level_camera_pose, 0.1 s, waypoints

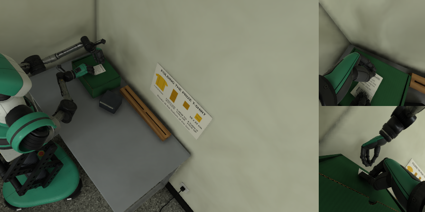R -202 1412 1169, 63 65 43, 52 -76 38, 0, tips 15 39 123, 21 50 125, 4 51 124, -12 48 121, -28 49 109. L -131 1379 1229, 41 84 -35, -6 -36 -93, 0, tips 15 -44 124, 22 -53 126, 5 -52 125, -12 -51 121, -28 -53 109. Base. Camera 1534, 16 82 54, 98 -19 0
R450853542563565543552424538000t500500500i500500500m500500500r500500500l500500500 L467845557541584465494464407000t500500500i500500500m500500500r500500500l500500500 B500500500

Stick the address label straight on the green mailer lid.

R450852542564563545550422537000t501511496i499491496m500498500r500497499l500501500 L467845557541584465495464407000t501497499i500502499m500501500
